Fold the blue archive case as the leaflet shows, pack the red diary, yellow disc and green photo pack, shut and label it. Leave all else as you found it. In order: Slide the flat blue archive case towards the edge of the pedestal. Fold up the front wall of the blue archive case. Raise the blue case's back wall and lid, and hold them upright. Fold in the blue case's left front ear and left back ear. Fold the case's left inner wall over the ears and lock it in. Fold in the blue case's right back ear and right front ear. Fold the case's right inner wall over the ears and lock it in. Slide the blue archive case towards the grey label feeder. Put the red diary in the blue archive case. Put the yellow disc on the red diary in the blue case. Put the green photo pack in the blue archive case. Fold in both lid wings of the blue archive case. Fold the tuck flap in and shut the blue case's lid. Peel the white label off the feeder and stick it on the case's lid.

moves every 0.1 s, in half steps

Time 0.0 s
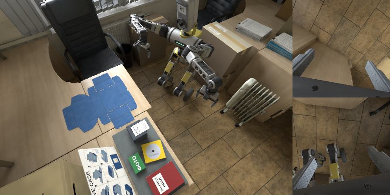C558 R485730513500600500424500565110e463687580 L594723379500600500576500435110e567670446

hold
B503500504
B509500514
B518500529
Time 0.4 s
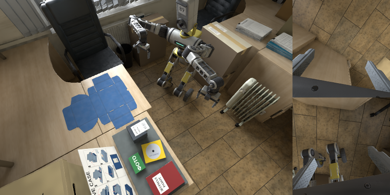C558 R484730508500600500422500563110e462687577 L597723377500600500578500437110e568670444

L502502498 B528501543
R500500496 B536502555
L502502498 B541503564
L502502500 B544503570
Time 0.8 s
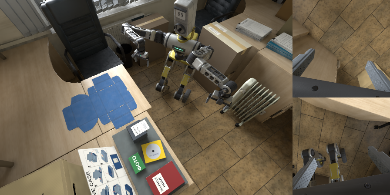C558 R481730483500600500414500551110e448687546 L612723370500600500586500449110e574670431

B546503573
B547503573
L500500500 B545503570
B541502564
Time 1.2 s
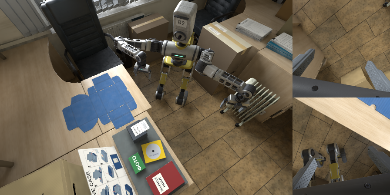C558 R484730445500600500405500531110e438687499 L636723363500600500595500469110e585670415

B535502555
B528501544
R500500502 B520501531
L498498500 B510500517
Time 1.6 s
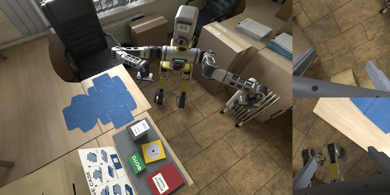C558 R490730421500600500401500517110e436687469 L652723362500600500599500483110e594670406

L496498498 B503500502
B499500490
R498500502 L498500500 B499500478
B500500468
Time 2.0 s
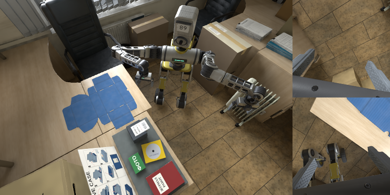C558 R487730424500600500402500521110e436687472 L646723358500600500598500479110e592670405

L498500500 B501500458
R498500500 L498500498 B500500449
B500500441
B500500434
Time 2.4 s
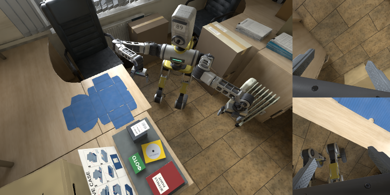C558 R477730438500600500407500537110e434687491 L624723347500600500593500463110e579670401

B500500429
L498500500 B500500424
R500500502 B500500421
B500500420
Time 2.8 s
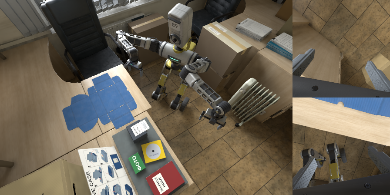C558 R468730456500600500416500554110e438687520 L594723337500600500584500446110e558670400

B500500421
B500500423
B500500426
B500500431
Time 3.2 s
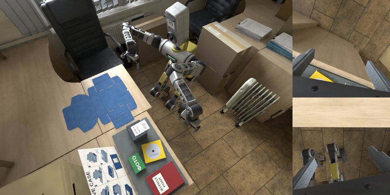C558 R463730482500600500433500574110e448687549 L553723335500600500567500426110e537670404

B500500438
B500500446
R500500498 L502500498 B500500455
B500500464
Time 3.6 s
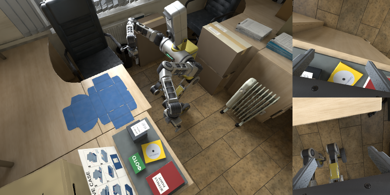C558 R462730497500600500445500584110e459687567 L529723338500600500555500416110e523670409

L502500500 B500500474
L502500500 B500500485
R500500498
L502500498
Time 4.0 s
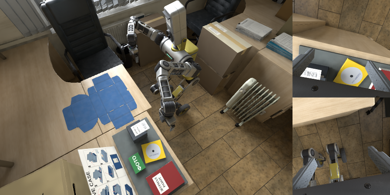C558 R463730501500600500448500586110e463687572 L524723339500600500552500414110e519670411

L502500500
hold
hold
R500500500500500500466 L493474450472502497470
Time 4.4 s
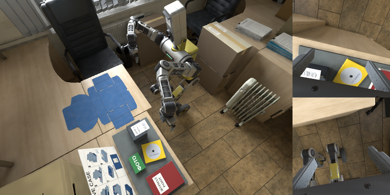C558 R463730500500600500448500586105e463687572 L524723338500600498552498414110e519670411

L487448401443504493500
L481434381433506492500
L479428383433506492500
L474412396431506494500
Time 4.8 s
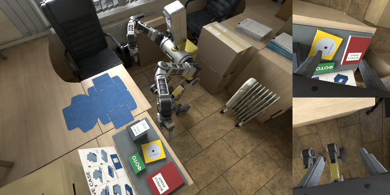C558 R463730501500600500448500586076e463687572 L521710317504590457548460421080e518673411

L468394411431506496500
L461384425433506496500e493506511
L460382433436506498500
L455376448436508502500
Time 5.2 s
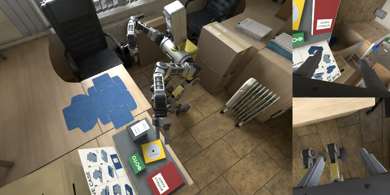C558 R463730501500600500448500586076e463687572 L513687300504560420543427447080e516675413

L451372464436510504500
L448368483438510506500
L447368495442510507500
L446370507443510509500
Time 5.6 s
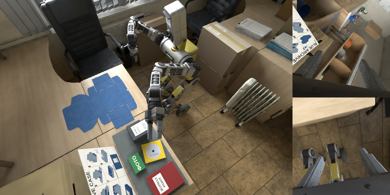C558 R463730501500600500448500586076e463687572 L501655295495514401545412485080e515677414

R503500494498502496500 L443372517443512511500
R519498464482516484500 L445374535445514511500
R536496432467532469500 L448378551447516511500e496496518
R545492418460538459500 L450382565449516511500e496492522
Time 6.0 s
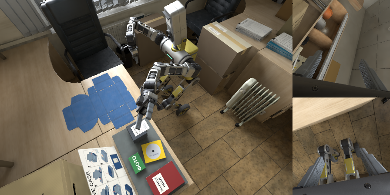C558 R468730491514598483464521591076e463688571 L490629304485473405552416515080e514678417

R544488416458540458500 L452386573449516511500e496494520
R535474418462544453500 L455390580449516509500e500482526
R527462423467546449500 L460396588450514507500e503478528
R521454426469546447500 L461402602450514505500e501486528
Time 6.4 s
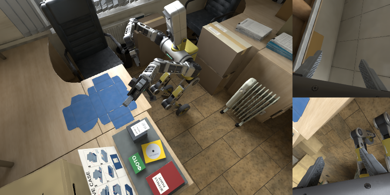C558 R474725476533583455500548588076e462691572 L482608319478443421559428536080e514675422

R517452428471546444500 L468412609450510503500e492510519
R506446435476546440500 L473420617450508501500e484538503
R495442442480546434500 L475428621450506499500e483548492
R487440447484546431500 L478436627447504497500e486546483
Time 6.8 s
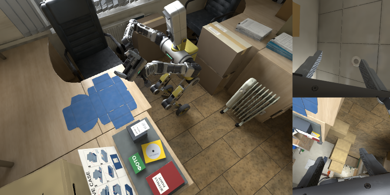C558 R475712460544551426557548567076e462693572 L475588348474416452563448558080e511681424

R479440452485546429500 L482442634445500497500e492544479
R472442456489542425500 L485454638445496497500e496546474
R464444463492540418500 L487464640445494497500e499540468
R457448470496536416500 L487476644445490495500e501536468
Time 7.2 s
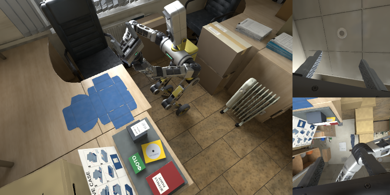C558 R469700451538521410591506541076e461696571 L471579378472405488560473576080e510690419

R452456476498532412500 L489486646445488497500e505530463
R446462479500530410500 L489494646444486499500e507520467
R444468481502528407500 L491504643444484499500e507512471
R440474483501524403500 L493518643442482501500
